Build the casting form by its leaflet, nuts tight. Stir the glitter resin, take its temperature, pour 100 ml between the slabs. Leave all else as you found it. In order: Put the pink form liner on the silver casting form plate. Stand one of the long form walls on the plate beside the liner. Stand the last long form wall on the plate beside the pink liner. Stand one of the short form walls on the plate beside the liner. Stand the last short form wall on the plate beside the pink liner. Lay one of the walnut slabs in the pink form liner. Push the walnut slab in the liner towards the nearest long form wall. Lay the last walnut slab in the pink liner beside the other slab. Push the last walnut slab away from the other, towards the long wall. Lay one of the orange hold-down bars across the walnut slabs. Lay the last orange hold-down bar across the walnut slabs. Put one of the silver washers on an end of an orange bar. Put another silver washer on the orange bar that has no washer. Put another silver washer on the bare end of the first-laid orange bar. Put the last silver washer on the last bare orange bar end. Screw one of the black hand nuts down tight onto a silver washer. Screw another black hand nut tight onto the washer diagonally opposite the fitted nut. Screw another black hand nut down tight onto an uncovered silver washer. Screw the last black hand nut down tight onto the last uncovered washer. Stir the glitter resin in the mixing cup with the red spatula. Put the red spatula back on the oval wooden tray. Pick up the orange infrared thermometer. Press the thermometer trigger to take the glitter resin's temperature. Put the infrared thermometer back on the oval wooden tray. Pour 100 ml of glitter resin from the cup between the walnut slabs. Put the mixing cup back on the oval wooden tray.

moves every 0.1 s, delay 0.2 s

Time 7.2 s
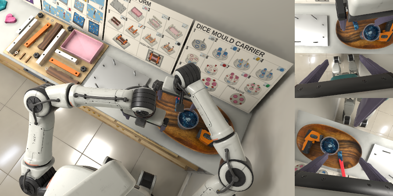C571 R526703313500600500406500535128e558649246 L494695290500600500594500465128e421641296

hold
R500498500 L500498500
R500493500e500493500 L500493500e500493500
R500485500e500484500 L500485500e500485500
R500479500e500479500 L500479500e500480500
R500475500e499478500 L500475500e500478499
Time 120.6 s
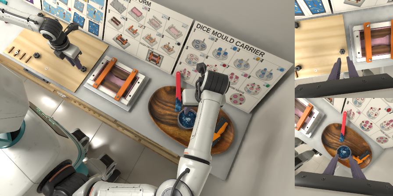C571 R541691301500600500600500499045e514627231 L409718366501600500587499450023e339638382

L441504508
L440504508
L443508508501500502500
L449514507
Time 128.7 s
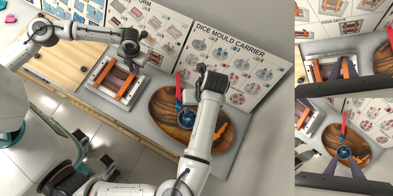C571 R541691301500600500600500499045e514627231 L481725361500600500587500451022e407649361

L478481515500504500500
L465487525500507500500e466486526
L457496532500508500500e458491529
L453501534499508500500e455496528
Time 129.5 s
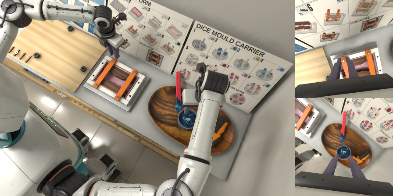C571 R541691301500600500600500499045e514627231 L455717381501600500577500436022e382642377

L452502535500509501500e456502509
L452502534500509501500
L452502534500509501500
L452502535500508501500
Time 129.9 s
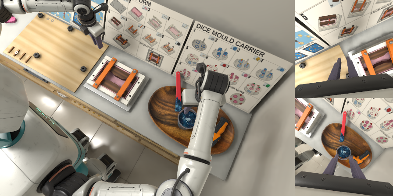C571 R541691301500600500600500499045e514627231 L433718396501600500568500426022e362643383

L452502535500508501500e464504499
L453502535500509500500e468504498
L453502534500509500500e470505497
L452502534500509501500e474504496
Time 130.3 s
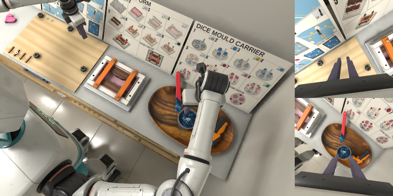C571 R541691301500600500600500499045e514627231 L413719412500600500557500418022e345645384

L452502534501509501500
L452502534501509501500
L452502535500509501500
L452502535500509500500
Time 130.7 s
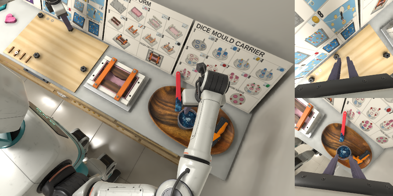C571 R541691301500600500600500499045e514627231 L392720427500600500545500411022e332648383

L452502534501509500500
L454505532501508501500e497502499
L459511530501507501500
L472518522501506500500
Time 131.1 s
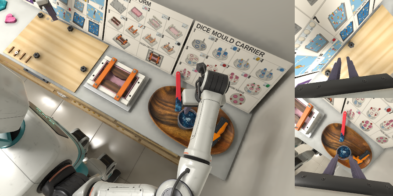C571 R541691301500600500600500499045e514627231 L371721442500600500533499406022e326651381

L486527511
L496524504
L500512501
hold
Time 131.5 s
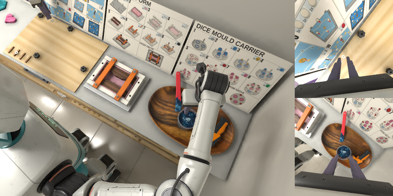C571 R541691301500600500600500499045e514627231 L360730450500600500527500404022e328654382

hold
hold
L500509500
L500517500
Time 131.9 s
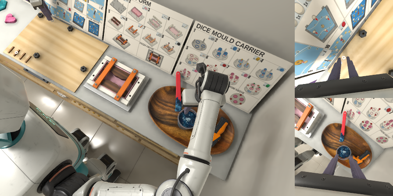C571 R541691301500600500600500499045e514627231 L360731450500600500527500404022e328655382

L500517500
L500512500
L500506500
hold
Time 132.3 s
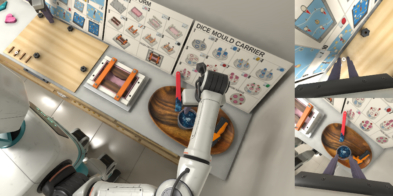C571 R541691301500600500600500499045e514627231 L360738450500600500527500404022e328657382

hold
L500501500500500500490
hold
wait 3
L500501501500500500497
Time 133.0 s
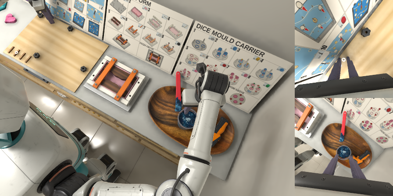C571 R541691301500600500600500499045e514627231 L360738450500600500527500404019e328658382

hold
hold
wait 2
L500490500
L500479500
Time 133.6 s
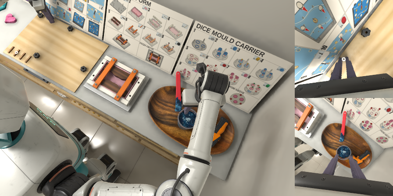C571 R541691301500600500600500499045e514627231 L360738450500600500527500404014e329658383

L501466499e497483498
L503460496e497483499
L511463485e489486495
L520473471e484490494
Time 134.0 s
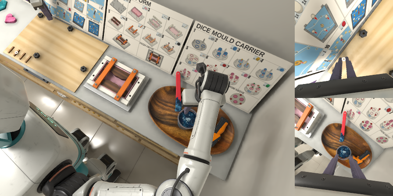C571 R541691301500600500600500499045e514627231 L360730450500600500527500404014e328654382

L529485460e483492492
L534495453
L535500450
L536500449
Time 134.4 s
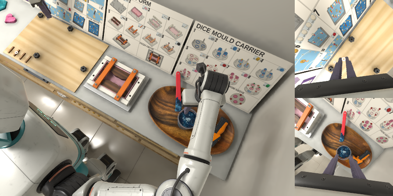C571 R541691301500600500600500499045e514627231 L368718438500600501527501404014e321649379

L537501449
L537501449
L537501449e511493504
L536501449e518491506
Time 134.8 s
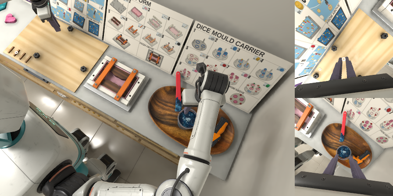C571 R541691301500600500600500499045e514627231 L384717416500600501527501404014e319649378

L536501449e522492507
L537501450e527493508
L537500450e532493508
L536500449e536492507
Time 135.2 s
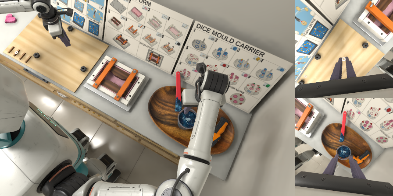C571 R541691301500600500600500499045e514627231 L399718394500600501527501404014e325646380

L536501449e540490505
L536500450e544490503
L536500450e546492501
L536501450e550492497
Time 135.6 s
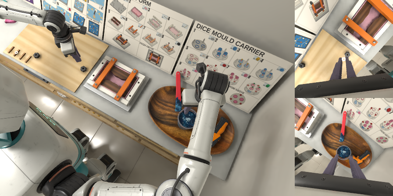C571 R541691301500600500600500499045e514627231 L415718372500600501527501404014e341642383

L534502452
L531502458
L518506474
L506509491
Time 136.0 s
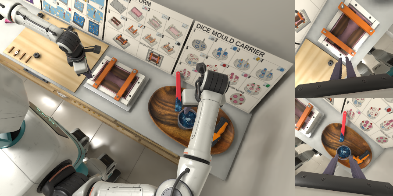C571 R541691301500600500600500499045e514627231 L430718351500600501527501404014e363638382

hold
L500502501
hold
hold
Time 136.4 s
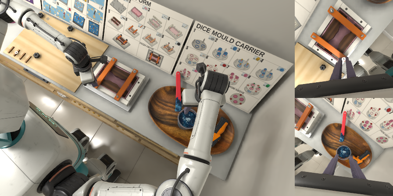C571 R541691301500600500600500499045e514627231 L435721344500600500527500404014e371639380

L499501500
L498502500
L498504500
L499505500
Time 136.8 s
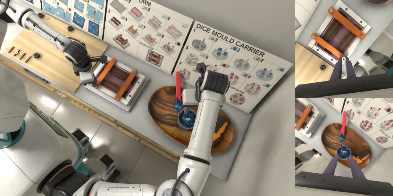C571 R541691301500600500600500499045e514627231 L435721344500600500527500404014e371640381

hold
hold
hold
L500503500
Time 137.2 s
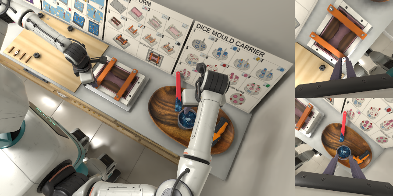C571 R541691301500600500600500499045e514627231 L434722344500600500527500404014e370640381

L500505500
L500506500
L501505500
L501503500
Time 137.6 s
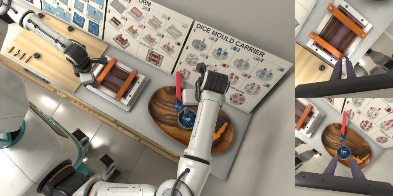C571 R541691301500600500600500499045e514627231 L434724344500600500527500404014e371641381

hold
hold
L500500500500500500508
hold
hold
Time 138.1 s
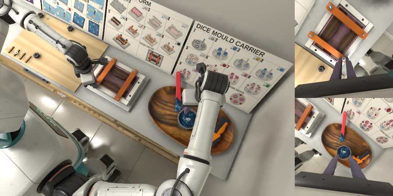C571 R541691301500600500600500499045e514627231 L434725344500600500527500404014e371642381

hold
L500499500
L500490500
L498481503e495488498
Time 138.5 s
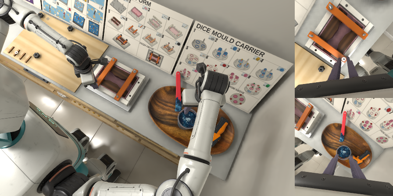C571 R541691301500600500600500499045e514627231 L434725344500600500527500404022e371642381

L490480515
L479485528
L471493538
L466499544
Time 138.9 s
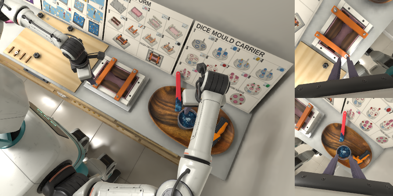C571 R541691301500600500600500499045e514627231 L431718348500600500527500404022e367638381

L464502546e451508502
L464502547e454507498
L465502548e458509496
L465502547e462509494
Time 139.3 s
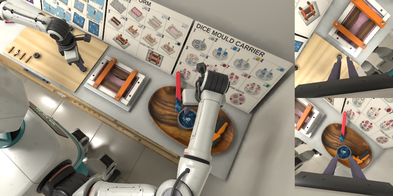C571 R541691301500600500600500499045e514627231 L417717367500600500527500404022e346641384

L464502547
L464502547
L465503547
L465503547
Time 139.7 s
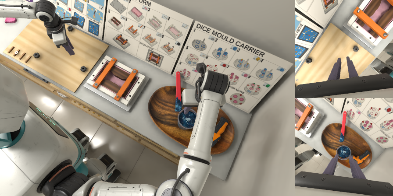C571 R541691301500600500600500499045e514627231 L401718388501600500527499404022e328646381

L465502547e483504493
L465502547e489501495
L465501547
L465502547
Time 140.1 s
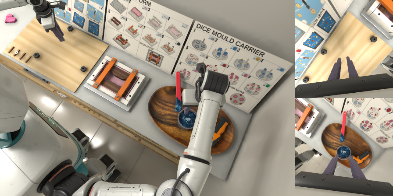C571 R541691301500600500600500499045e514627231 L386719409501600499527499404022e318649378

L465502547
L465502547
L466502547
L467503547e517498507
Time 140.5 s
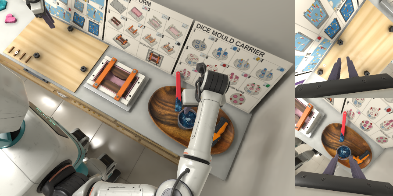C571 R541691301500600500600500499045e514627231 L370720430500600499527499404022e316651377

L469508543
L475513537
L485523522
L496527510
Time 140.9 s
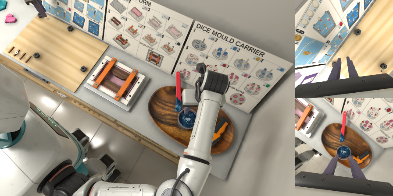C571 R541691301500600500600500499045e514627231 L356723449501600499527499404022e323651380

L501518503
L501506501
L501501500
hold
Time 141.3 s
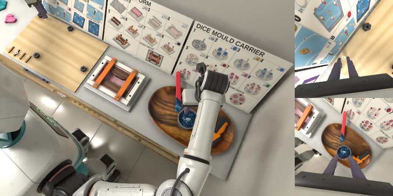C571 R541691301500600500600500499045e514627231 L353731453500600500527500404022e329656382

hold
hold
L500509500
L499517501
L500517501
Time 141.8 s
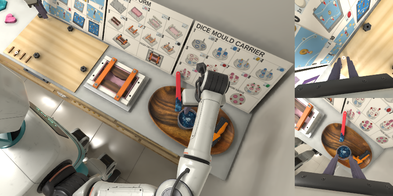C571 R541691301500600500600500499045e514627231 L353731453500600500527500404022e328656382

L500512500
L500506500
L500502500
hold
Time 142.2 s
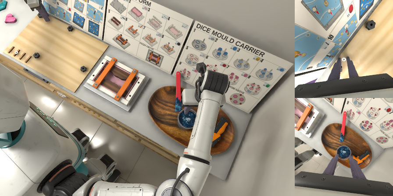C571 R541691301500600500600500499045e514627231 L353738453500600500527500404022e329659383

L501500500500500500490
hold
hold
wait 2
L499501500500500500497
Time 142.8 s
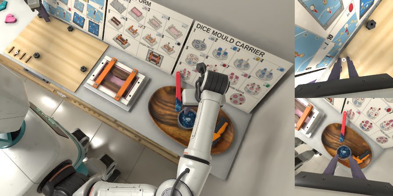C571 R541691301500600500600500499045e514627231 L353738453500600500527500404015e329659383

hold
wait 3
L500491500
L500479500
L501467499
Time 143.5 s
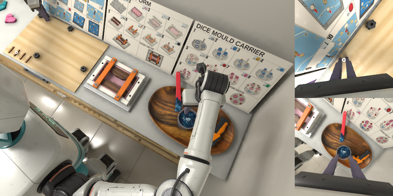C571 R541691301500600500600500499045e514627231 L353738453500600500527500404014e329659383

L503461497e496482497
L511463487
L522471475
L531484465
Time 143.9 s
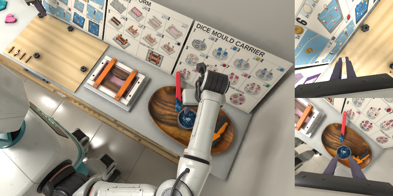C571 R541691301500600500600500499045e514627231 L354726452500600501527500404014e327654382

L537495458
L539500455e490497495
L540501454e495496497
L541501454e501498500
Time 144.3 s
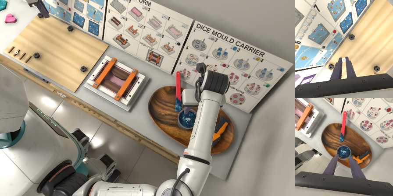C571 R541691301500600500600500499045e514627231 L366717438500600501527501404014e320650379

L541501454e507498503
L541501454e511495504
L541500454e514494505
L540501455e520495507
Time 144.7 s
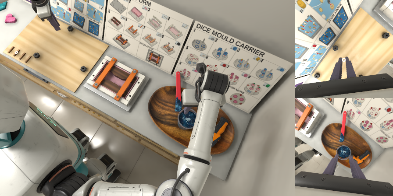C571 R541691301500600500600500499045e514627231 L383718418500600501527501404014e319649378

L540501455e523492507
L540501455
L540500455
L540500454
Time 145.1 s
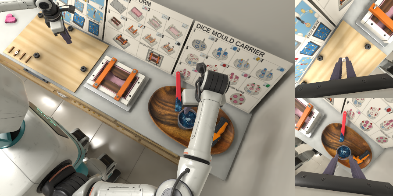C571 R541691301500600500600500499045e514627231 L401718398500600501527501404014e328646381

L540500455e540491504
L540500455e542491502
L540500455e545492499
L540500455e547493496
